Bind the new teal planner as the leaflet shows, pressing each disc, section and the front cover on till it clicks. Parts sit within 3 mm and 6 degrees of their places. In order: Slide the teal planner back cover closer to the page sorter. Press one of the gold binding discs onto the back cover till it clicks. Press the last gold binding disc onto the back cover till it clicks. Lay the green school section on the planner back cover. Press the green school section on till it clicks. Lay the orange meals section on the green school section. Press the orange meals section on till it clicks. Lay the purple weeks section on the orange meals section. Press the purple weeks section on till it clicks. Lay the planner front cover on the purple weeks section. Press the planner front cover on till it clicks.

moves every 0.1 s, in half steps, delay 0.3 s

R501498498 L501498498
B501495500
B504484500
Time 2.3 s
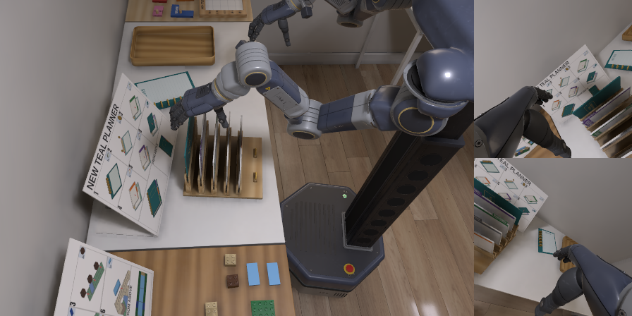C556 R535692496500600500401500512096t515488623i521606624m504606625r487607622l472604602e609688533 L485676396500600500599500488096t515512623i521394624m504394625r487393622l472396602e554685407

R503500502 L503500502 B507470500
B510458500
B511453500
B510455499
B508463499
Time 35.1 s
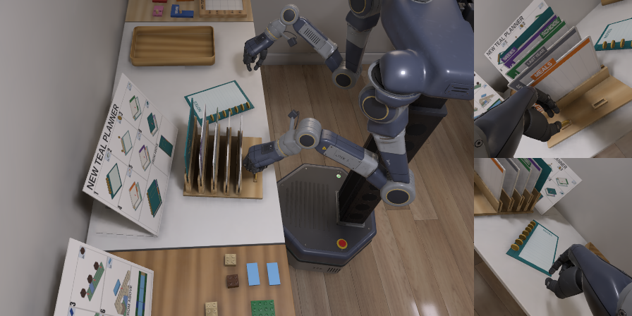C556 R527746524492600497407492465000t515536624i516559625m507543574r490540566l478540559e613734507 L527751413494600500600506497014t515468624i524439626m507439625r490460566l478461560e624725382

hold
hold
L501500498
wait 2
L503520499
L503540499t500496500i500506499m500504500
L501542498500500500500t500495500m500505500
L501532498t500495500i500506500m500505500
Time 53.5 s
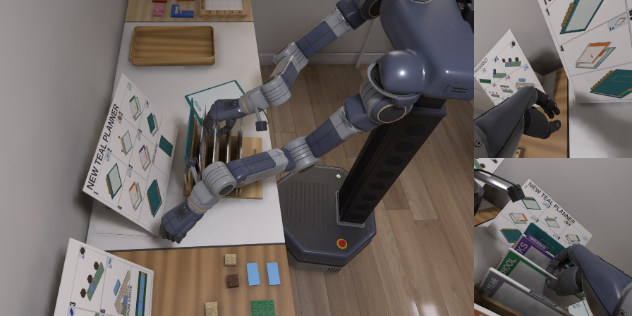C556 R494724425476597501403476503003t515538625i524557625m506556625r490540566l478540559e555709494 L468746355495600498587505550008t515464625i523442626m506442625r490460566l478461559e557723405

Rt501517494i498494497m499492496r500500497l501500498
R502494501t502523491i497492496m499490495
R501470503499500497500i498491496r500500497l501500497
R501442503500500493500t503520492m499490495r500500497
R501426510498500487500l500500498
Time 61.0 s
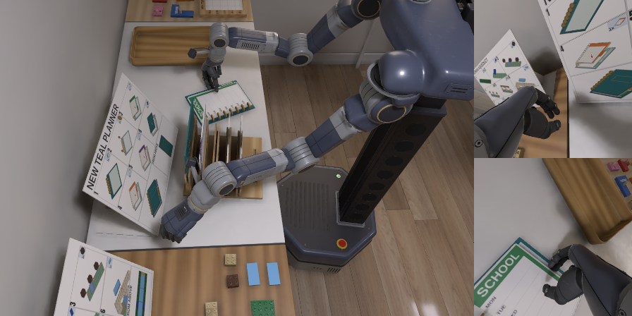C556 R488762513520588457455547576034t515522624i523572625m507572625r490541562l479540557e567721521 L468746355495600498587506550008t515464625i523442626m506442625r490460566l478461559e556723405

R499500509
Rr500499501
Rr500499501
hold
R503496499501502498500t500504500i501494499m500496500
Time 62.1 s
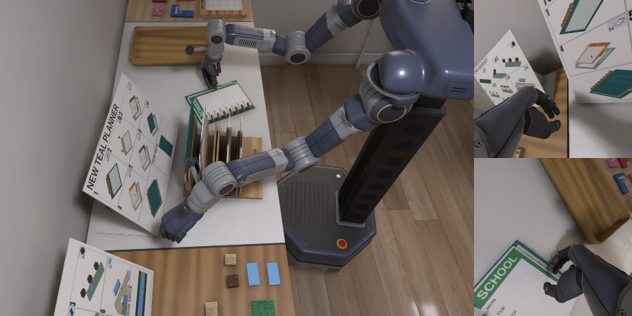C556 R488760514522587456459549577023t515527624i524565625m507565625r490540566l479540559e565719522 L468746355495600498587506550008t515464625i523442626m506442625r490460566l478461559e556723405

R520518463t501509497i499496499m499495498r500501498l500500499
R514520478t500503499i500499500m499499500r500501500l500499500
R508522491t500507498i500497499m500497499r500500498l500500499
R504522498t501510497i499495498m500496498r500500497l500500497
R504524498t500497501i500501500m500502501r500500501l500500501
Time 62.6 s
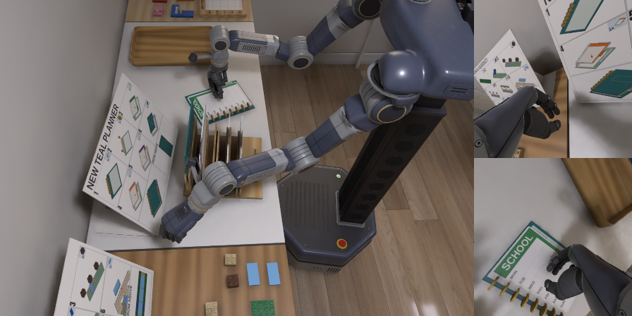C556 R495760500526581448464558573012t515533624i523561625m506561625r490540566l479540559e567721517 L468746355495600498587506550008t515464625i523442626m506442625r490460566l478461559e556723405

R504526498t499492503i501504502m500508504
R506524494t499491503i501507503m501512506r500500502l500500502
R508522495i502509503m501515507r500500501
Ri502511503m501518507
Ri502512504m502520508
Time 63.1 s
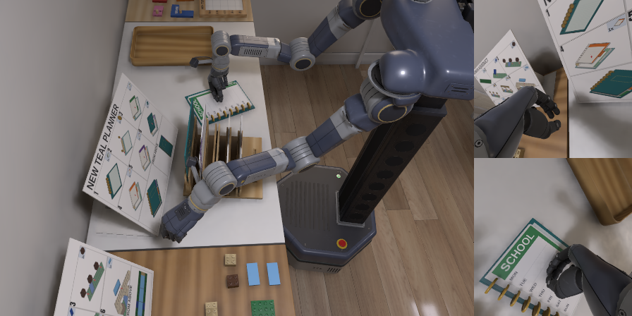C556 R495764499525582449464557574000t516539622i523555623m506551620r490540565l479539558e568722517 L468746355495600498587506550008t515464625i523442626m506442625r490460566l478461559e556723405

R507520493i502514504m502522508
R507506493i503515504m502524508
R507488493i503515504m502524507
R505470491497498498500i502513503m502522505
R504456493499496502500
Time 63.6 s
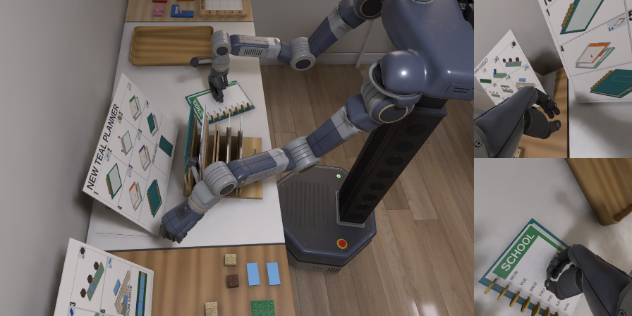C556 R495764500525582449464557574007t515533624i523556624m506553622r490540566l478539559e568722517 L468746355495600498587506550008t515464625i523442626m506442625r490460566l478461559e556723405

R509446485502490508500i499497499m500502500
R517446473506484513500i499491498m499488497
R521452461508480517500i499491498m499485496
R523458455512476519500m499488497
R524462454514474520500
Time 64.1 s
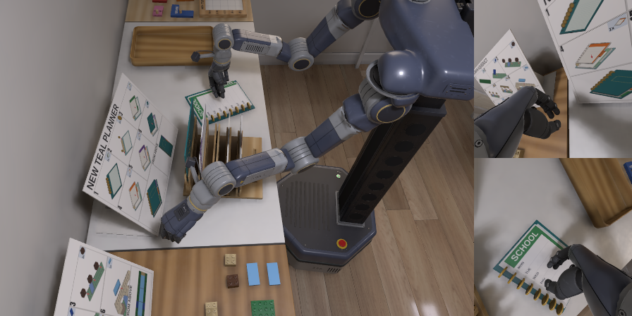C556 R496753496525584451458555572025t515532624i525568627m508576629r490540566l478539559e568722516 L468746355495600498587506550008t515464625i523442626m506442625r490460566l478461559e556723405

R525462455514476520500
R525462455511476521500e510504499
R528464454511474521500
R528464454512474522500
R529464452512476522500
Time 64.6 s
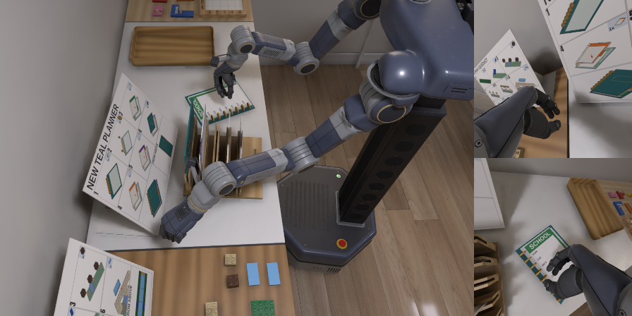C556 R502743485519592465436538567014t515532624i524562625m506561625r490540566l478539559e572724514 L468746355495600498587505550008t515464625i523442626m506442625r490460566l478461559e556723405

R529462452512476522500
R531464453512476522500
R531466453512476522500
R529466452512474522500
R527466448514474520500
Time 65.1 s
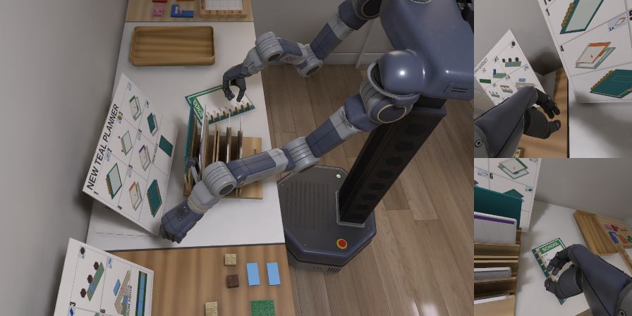C556 R509732471504598481415513551014t515532624i524562625m506561625r490540566l478539559e574725513 L468746355495600498587505550008t515464625i523442626m506442625r490460566l478461559e556723405

R525470445514476520500
R519476439512476522500
R510480434514476523500e474486484
R503486429515476521500
R497492428514476520500
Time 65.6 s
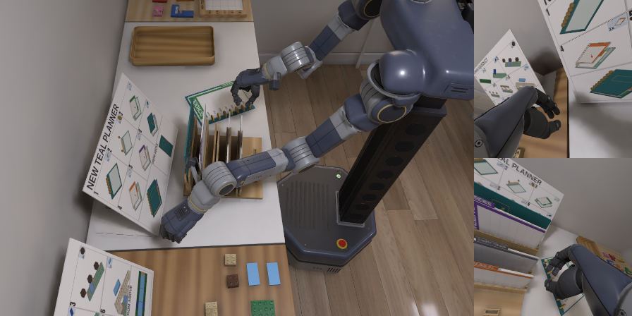C556 R515724457487599493405489529014t515532624i524562625m506561625r490540566l478539559e573725509 L468746355495600498587506550008t515464625i523442626m506442625r490460566l478461559e556723405

R495500439510480518500
R496508453508484514500
R499514471504490509500
R500518488501496505500
R501512498
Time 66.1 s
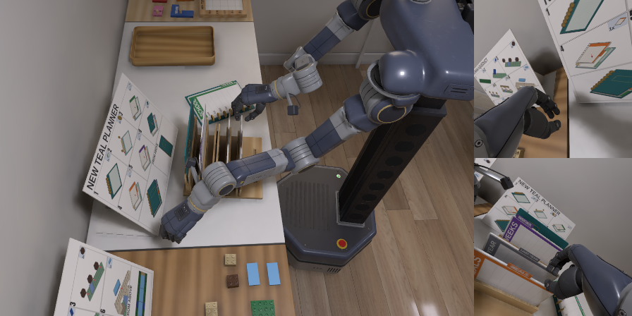C556 R514722439469595501405469506014t515532624i524562625m506561625r490540566l478539559e567721504 L468746355495600498587505550008t515464625i523442626m506442625r490460566l478461559e556723405

R502504501
hold
hold
R504516505
R505532508t500504500i500496500m500496500
R505534508497500501500i500495500m500495500
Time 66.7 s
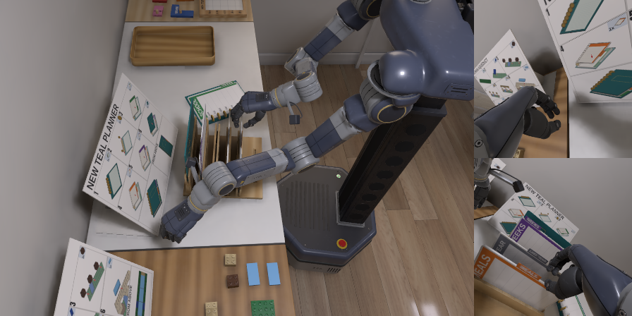C556 R514724436466594502406466503014t515532624i524562625m506561625r490540566l478539559e568722503 L468746355495600498587506550008t515464625i523442626m506442625r490460566l478461559e556723405

R504528505t500505500i500495500m500495500
R503514502t500505500i500495500m500495500
Rt500505500i500495500m500495500
R502500501t500500499i500494500m500499500
R502500501t501508497i499497498m499497498r500500499
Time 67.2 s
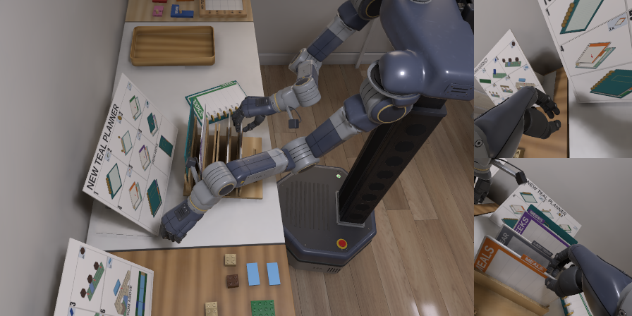C556 R514731437466594500406466503005t515536624i524557625m506557625r490540566l478539559e572725506 L468746355495600498587506550008t515464625i523442626m506442625r490460566l478461559e556723405

Rt502516494i498494497m499493496r500500497l501500498
Rt503523491i497492495m499491495
Rt503521492r500500497l501501497
Ri497490496m500490495r500500497
Rr500500497l500500498
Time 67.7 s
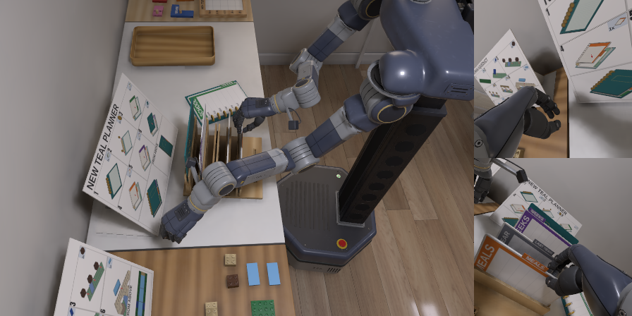C556 R514732437466594500406466503000t515539624i524554625m506554625r490540565l479539559e573725506 L468746355495600498587505550008t515464625i523442626m506442625r490460566l478461559e556723405

R501496503r500500497l500500498
hold
Rt502519492r500500497l500501498
hold
Rr500501498l500501498
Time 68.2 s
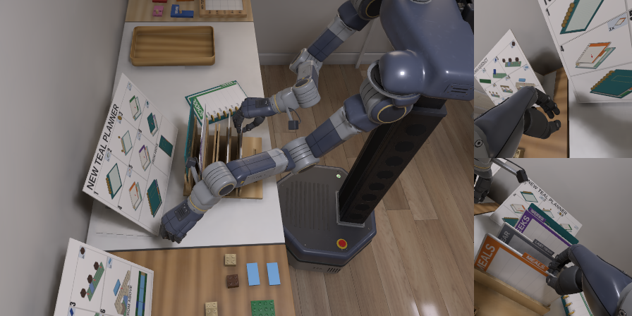C556 R514732437466594500406466503000t515540624i523554625m508554625r490540560l479540555e572725506 L468746355495600498587506550008t515464625i523442626m506442625r490460566l478461559e556723405

R501486503501500498500
R499462502500500493500e469480490
R498440503498500485500r499501499l500501499
R498432508499500476500
R499438521493500473500
R500452542487500476500i499490496r500501499
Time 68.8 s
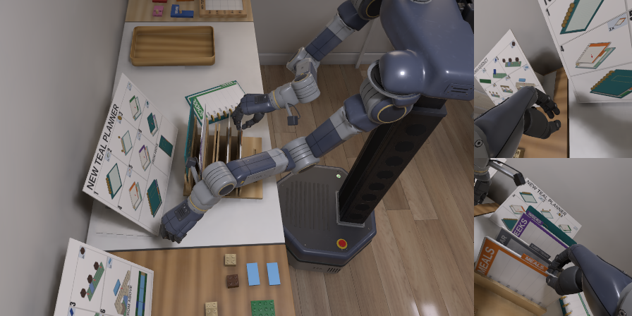C556 R514728437468595501405468503000t515540624i523554625m508554625r491541557l478541552e569723505 L468746355495600498587506550008t515464625i523442626m506442625r490460566l478461559e556723405

R501474571480500479500
R503492595474502484500
R501502609471504487500
R500504610468504487500
R501502606467504485500
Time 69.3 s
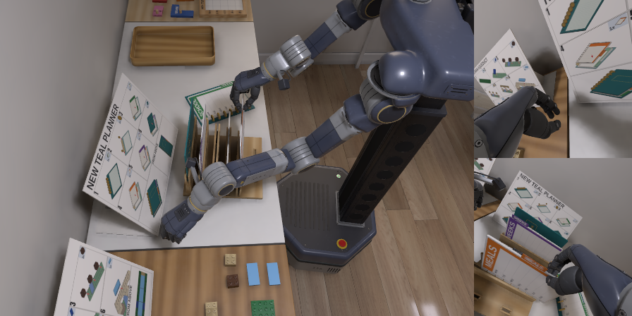C556 R514715445490599491401491504000t515540624i524554625m507554625r490542556l478542551e563719505 L468746355495600498587505550008t515464625i523442626m506442625r490460566l478461559e556723405

R498498602468506483500e541516537
R497496601471506482500
R496496598472506481500
R494496595471508478500
R489498591471508478500
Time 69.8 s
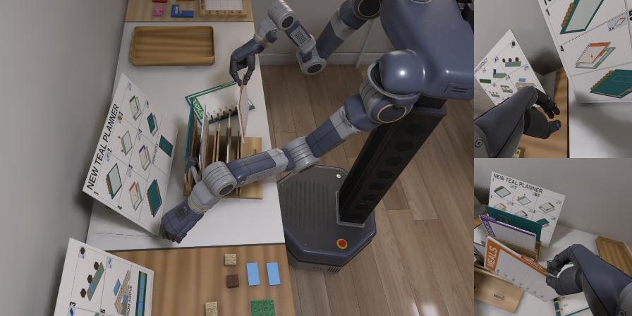C556 R514715473503592462401507509000t515540624i524554625m507553625r490542556l478542551e579727518 L468746355495600498587505550008t515464625i523442626m506442625r490460566l478461559e556723405

R481506585476510478500 L502498501
R473516575481512474500
R466526563484514472500
R461534551490516470500
R462540543493516470500
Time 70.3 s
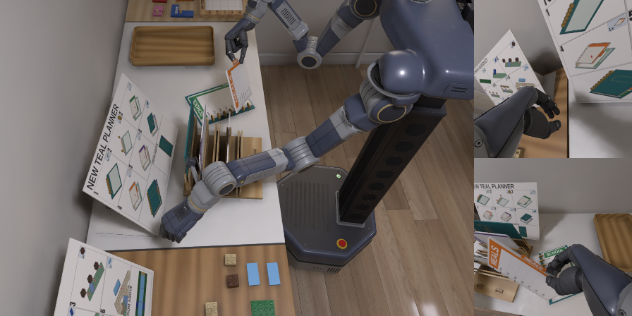C556 R510715500517576437406532512000t515540624i524554625m507553624r490542556l478542551e580726525 L468746355495600498587506550008t515464625i523442626m506442625r490460566l478461559e556723405

R465544537495516469500
R468544532498516468500
R472542530499516467500
R476540528501516468500
R481538528501514468500
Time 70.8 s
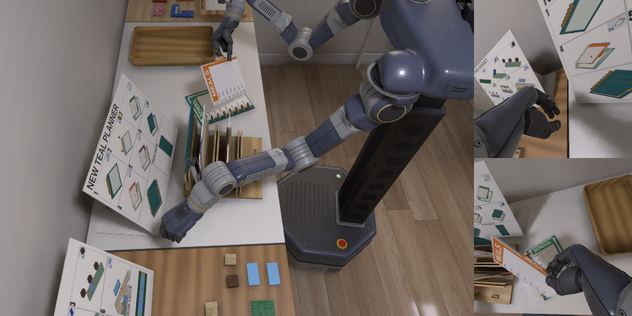C556 R500726513528563427422559521000t516540624i524554625m507553624r490542556l478542551e572721530 L468746355495600498587506550008t515464625i523442626m506442625r490460566l478461559e556723405

R487534525500514469500
R493530524501514468500
R500524523503514469500t502521491m498493497r500501500
R505518522502512471500
R508520514499508476500
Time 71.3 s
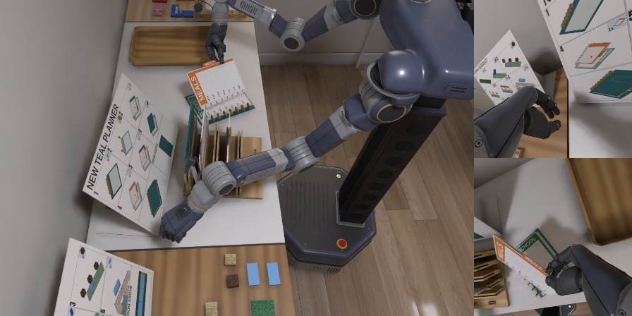C556 R495735519535553423445578529000t516539624i524554625m507552624r490542556l478542551e563713533 L468746355495600498587506550008t515464625i523442626m506442625r490460566l478461559e556723405

R509524505497504486500
R507526500495502492500
R507526497495502497500
R504516498
R503506499m500494498
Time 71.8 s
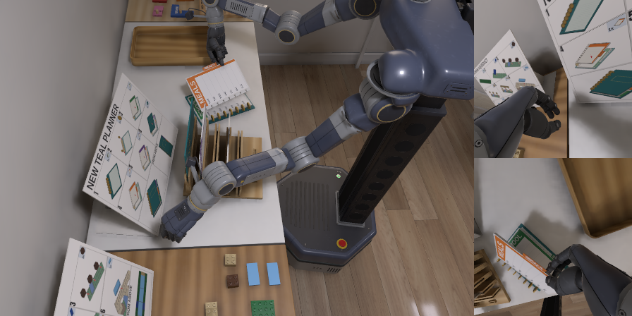C556 R496742524541543419469590532000t516539624i524554625m506552624r490543556l478542551e558707535 L468746355495600498587506550008t515464625i523442626m506442625r490460566l478461559e557723405

hold
hold
hold
hold
R502498497
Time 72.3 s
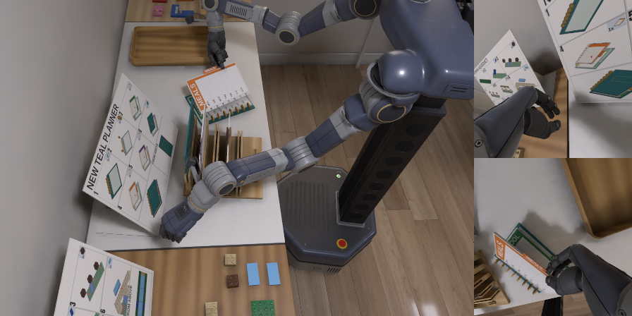C556 R496746523540541418470590531000t516539624i524554625m506552625r490543556l478542551e558708535 L468746355495600498587506550008t515464625i523442626m506442625r490460566l478461559e557723405

R502498497498500499500
Rt501521492
hold
hold
R509510494497504501500
R513520487495510501500
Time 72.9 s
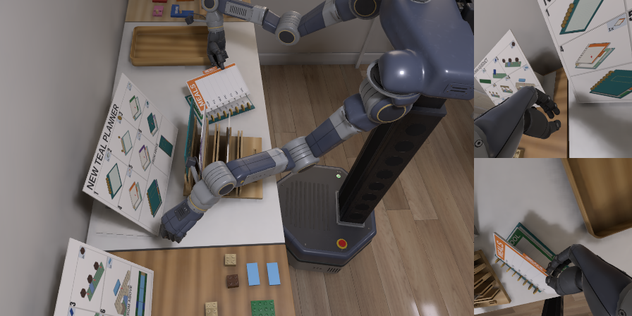C556 R496746523541540418471591530000t516539624i524554625m506552625r490543556l478542551e558708535 L468746355495600498587506550008t515464625i523442626m506442625r490460566l478461559e556723405

R514522485493510500500
R513516487495508501500
R511510486497504501500
R510506487
R506504490
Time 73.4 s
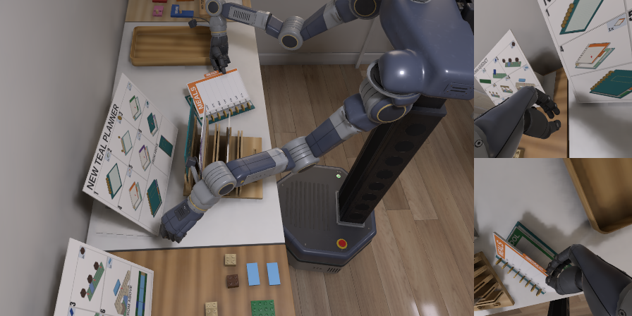C556 R498750520536537414472592529000t515539625i524554625m506552625r490543556l478542551e561712533 L468746355495600498587506550008t515464625i523442626m506442625r490460566l478461559e556723405

R505506491
R505508496502500501500
R503510499505500503500
R501512503512500507500
R501516503520500510500
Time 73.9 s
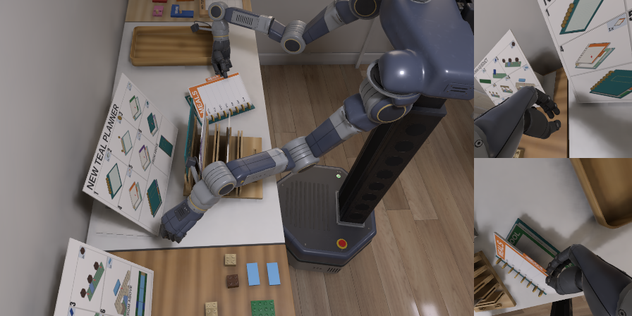C556 R499752518535537414473592528000t515539625i524554625m506552625r490543556l478542551e564715531 L468746355495600498587506550008t515464625i523442626m506442625r490460566l478461559e556723405

R501518503527500514500e525520497
R502518501530500516500
R503520499530502516500
R502518497528500515500t500519491i497488495m499493496
R502510497517500510500
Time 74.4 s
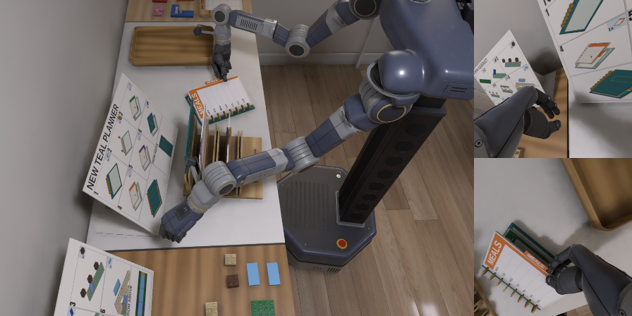C556 R499756519531552420466584542000t516540624i524555626m506553625r490543556l478542551e568718530 L468746355495600498587506550008t515464625i523442626m506442625r490460566l478461559e556723405

Rt499517492i497485494m499491495
hold
R502500501500500500500
hold
R503500499502500501500t499513495i496489496m500494497
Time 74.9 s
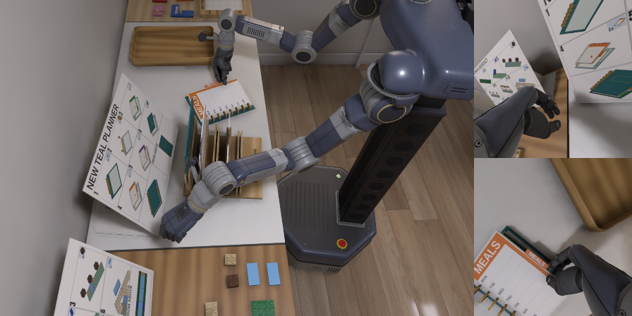C556 R499761519525569432459571557000t516541623i525557626m506554626r490543556l478542551e574723528 L468746355495600498587506550008t515464625i523442626m506442625r490460566l478461559e556723405

R504498498505500503500t500505499i499496499m500498499
R505496496510500506500t500499500i500501500m500501500
R506496494515500509500t500498500i501502500m500502500
R504496493518500509500t499496499i500502499m500503499
R507498493520500510500t499495500i500503499m500503499
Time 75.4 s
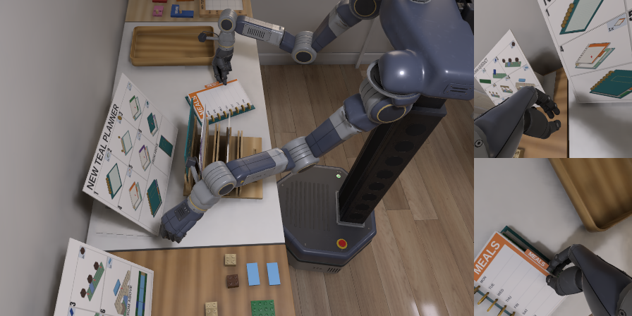C556 R499761519524570433459570558001t516541623i525558627m506555626r490543556l478542551e574723528 L468746355495600498587506550008t515464625i523442626m506442625r490460566l478461559e556723405

R507500493522500511500t499485501i500511499m500512499r500498503l501498503
R506500494522500511500t499482501i500513499m500512500r500499503l500499503
R504500493522500511500t500489501i499511498r500498506l500499504
R502498497512500507500t500497500i498502499l500499502
Ri498498500l500499502
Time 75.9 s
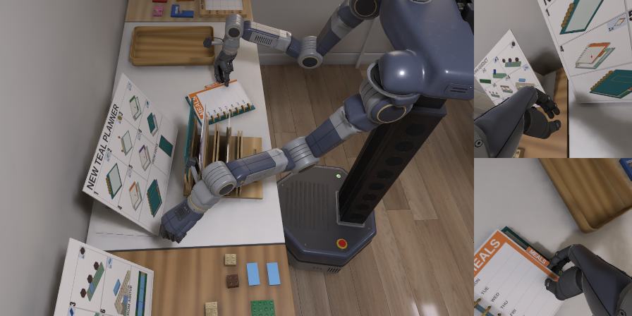C556 R500761518517584448453553570021t515530624i526567626m506565625r490542558l478541553e579726525 L468746355495600498587506550008t515464625i523442626m506442625r490460566l478461559e556723405

R500498507500500500500i499497501r500500502l501498503
R498498511i500498501r500500502
R497500512r500500502l501499502
R497500512i500499500r500500502l500500502
hold
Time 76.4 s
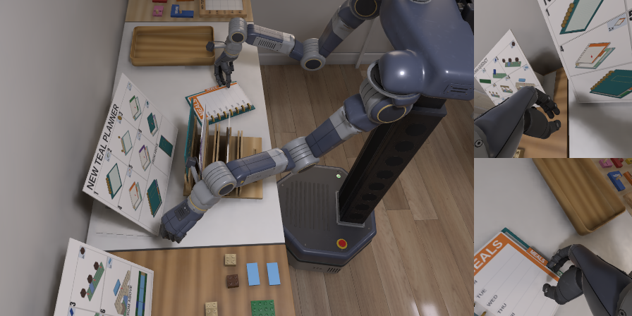C556 R500761518514588454451546574032t515523624i524571625m506571626r490541563l479539557e582728524 L468746355495600498587506550008t515464625i523442626m506442625r490460566l478461559e556723405

hold
R502500501
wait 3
R495486492502506489500t500504500i500495500m501494500
R487476483504510479500
R484478465499508478500t500504500i500495500m500494500
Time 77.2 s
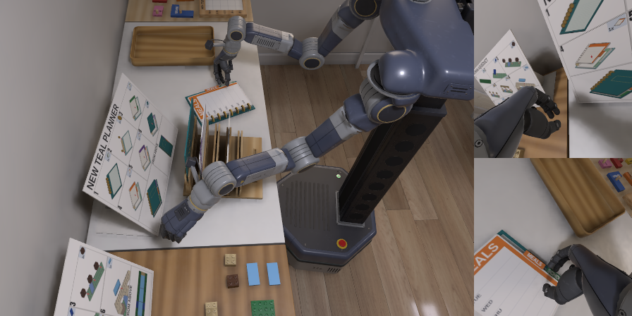C556 R499761520514588454451546574032t515523624i524570625m506571626r490541566l479539560e581727524 L468746355495600498587506550008t515464625i523442626m506442625r490460566l478461559e556723405

R488486451495506485500t500503500i500495500m500495500
R490494440491502492500t500503500i500496500
R492500436491500495500t500503501
R498506442493500496500t499500500m500499499
R502512454494500499500t500505498i499496499m500497498r500500499l500501499
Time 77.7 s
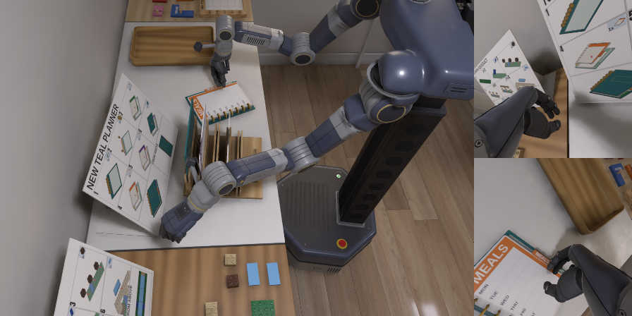C556 R496757513523585453462553576021t515528624i524564626m506563626r490541566l479539560e570722524 L468746355495600498587505550008t515464625i523442626m506442625r490460566l478461559e556723405

R506518471t500502500i500499500m499500500r500500501l500501500
R509520482i500501500m500501500
R507520493m500502501r500500501
R503522499i500501500
R503526499
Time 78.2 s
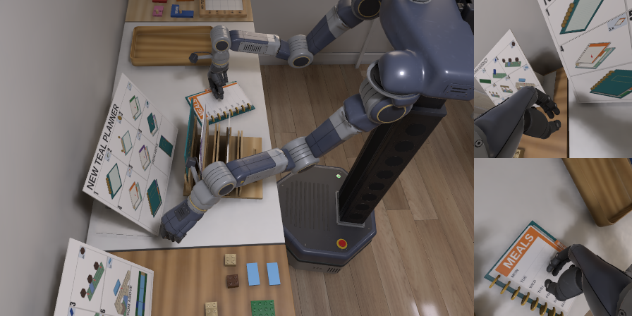C556 R495759499526581448464558573013t515532624i523560625m507560624r490541565l478539559e568721519 L468746355495600498587506550008t515464625i523442626m506442625r490460566l478461559e556723405

R505530496l501499500
R506528494i501505502m501509504
Ri502507503m501512506
Ri502509503m501515507
Ri502511503m502517507
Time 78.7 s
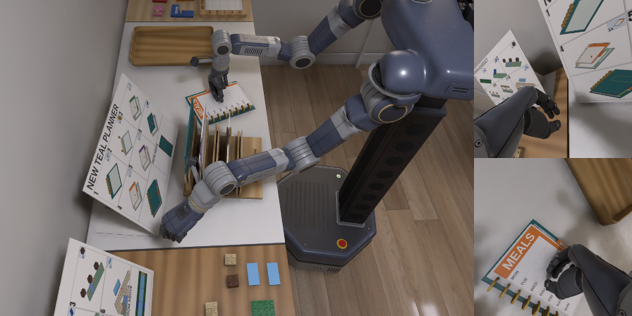C556 R495762499524582448463557574008t515532625i523557624m506554622r490541566l478540560e568721519 L468746355495600498587506550008t515464625i523442626m506442625r490460566l478461559e556723405

R510520492i502513504m502519507
R508506491i502514504m502520507
R508488491i502514503m502521506e497496505
R505466491497498498500i502512502m502519504
R500446493499496502500
R495432478502488508500i500496499m500497499
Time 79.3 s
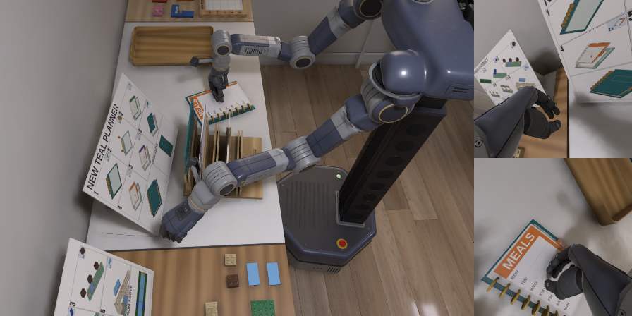C556 R495762498525582449464557574011t515532625i523558625m506557625r490541566l479539560e568721519 L468746355495600498587506550008t515464625i523442626m506442625r490460566l478461559e556723405

R491428462508482514500i499492499m499489498
R487428448511478516500i499493499m498488497
R484430441512474519500i499496499m499492498
R484432438514472520500
R485432440514472520500
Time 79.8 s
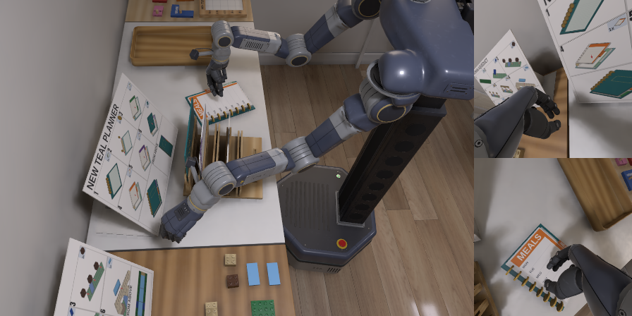C556 R494750494525584451457555572022t515532625i525567626m508572628r490541566l479539560e564719518 L468746355495600498587506550008t515464625i523442626m506442625r490460566l478461559e556723405

R487432441512472522500
R488434439512472522500
R491436438512474522500e468468483
R494438438512474522500
R495442436514472520500
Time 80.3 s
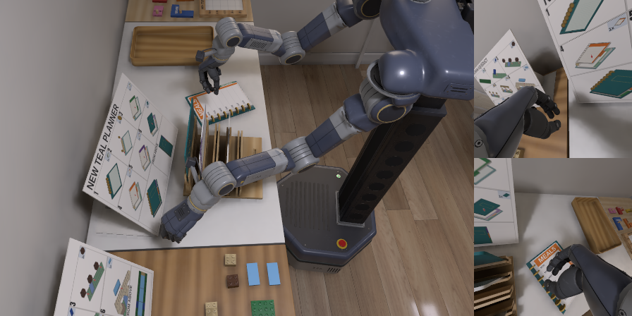C556 R489729477517594470429533562014t515532625i524561625m506561625r490541566l479539560e556712513 L468746355495600498587505550008t515464625i523442626m506442625r490460566l478461559e556723405

R496448434514472520500
R498458431512472522500
R498466426512472522500
R499478425514474520500
R499486422511474521500
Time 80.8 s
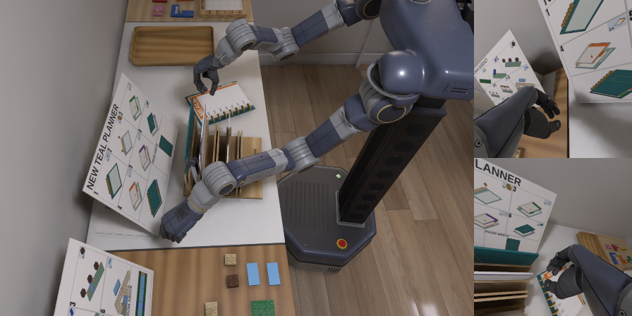C556 R486715461506599485412512546014t515532625i524561625m506561625r490541566l479539560e548703506 L468746355495600498587506550008t515464625i523442626m506442625r490460566l478461559e556723405

R500494420511472521500
R501498421511472521500e495486474
R501506430510476518500e497488477
R501512444508480514500
R501518468504488509500
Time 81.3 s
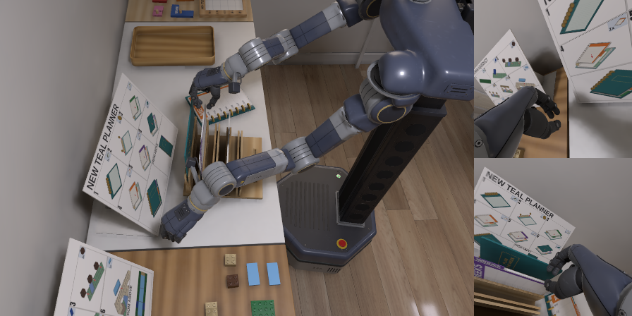C556 R484708438487599497403488519014t515532625i524561625m506561625r490541566l479539560e546699497 L468746355495600498587506550008t515464625i523442626m506442625r490460566l478461559e556723405

R503520488501494505500
R503512499
R502504501
hold
hold
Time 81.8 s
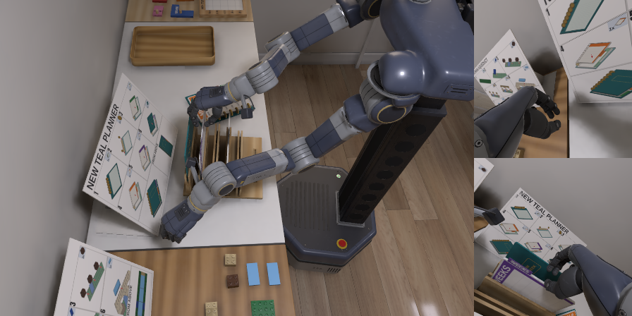C556 R483712425476597501403476502014t515532625i524561625m506561625r490541566l479539560e547698493 L468746355495600498587506550008t515464625i523442626m506442625r490460566l478461559e556723405

hold
hold
R502498504
R501498505
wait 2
R503500502
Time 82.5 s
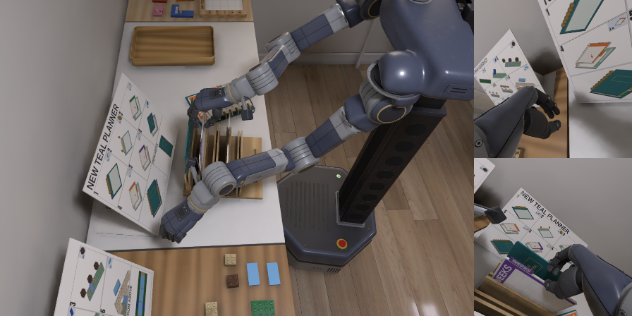C556 R483712425476597501403476502014t515532625i524561625m506561625r490541566l479539560e547698493 L468746355495600498587505550008t515464625i523442626m506442625r490460566l478461559e556723405

hold
R503508502
R504524505
R504532505499500502500t500506500i500495500m500495500
R504530505
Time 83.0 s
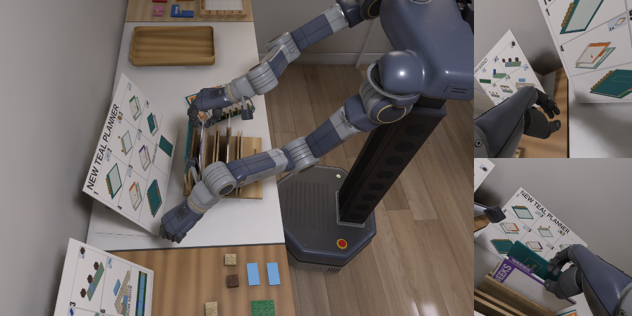C556 R483713425476597501403476502014t515532625i524561625m506561625r490541566l479539560e547699493 L468746355495600498587506550008t515464625i523442626m506442625r490460566l478461559e556723405

R503520502t500506500i500495500m500494500
R503508502t500506500i500495500m500494500
Rt500506500i500495500m500494500
Rt500503499i500497500m500498499
Rt501511496i499496498m499495497r500500499l500500499
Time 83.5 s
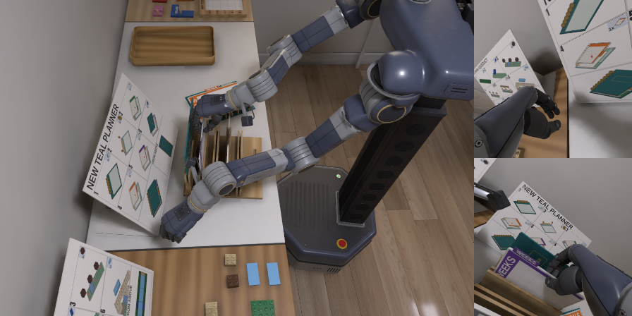C556 R484720426475597501403475502003t515538625i524556625m507556626r490541566l479539560e549702495 L468746355495600498587506550008t515464625i523442626m506442625r490460566l478461559e556723405

Rt502519492i498493496m499492495r500500497l500500498
Rt502524490i497490495m499489494l501500497
R502484501499500497500r500500497
R502456501499500495500t502521491r500500497l501500497
R501434505499502490500r500500497
